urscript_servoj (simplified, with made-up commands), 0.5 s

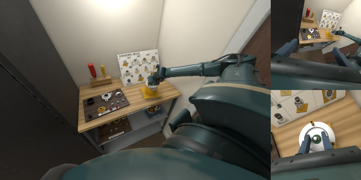R joints 96 83 -121 100 -133 44 69, 480 -533 117, 54 -29 -79, -47 -88 0, 34. L joints 114 64 -40 121 -60 91 44, 295 182 587, 54 -59 -60, -60 -77 21, 110. Torso joints 489. Base. Head -38 42. Camera 95 -52 573, 58 -46 -67, -62 -78 0
right: servoj([1.6725, 1.4571, -2.1079, 1.7523, -2.3251, 0.7744, 1.2092])
right: rq_move(176)
left: servoj([1.9899, 1.1245, -0.7045, 2.1118, -1.0426, 1.5906, 0.7689])
left: rq_move(0)
set_torso([0.489])
set_base([0.000, 0.000, 0.0000])
set_head([-0.6690, 0.7324])

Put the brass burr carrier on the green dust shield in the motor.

right: servoj([1.7243, 1.4659, -2.0110, 1.8852, -2.2904, 0.9317, 1.1677])
right: rq_move(155)
left: servoj([1.9880, 1.1256, -0.7047, 2.1112, -1.0430, 1.5899, 0.7669])
set_base([0.000, 0.000, -0.0001])
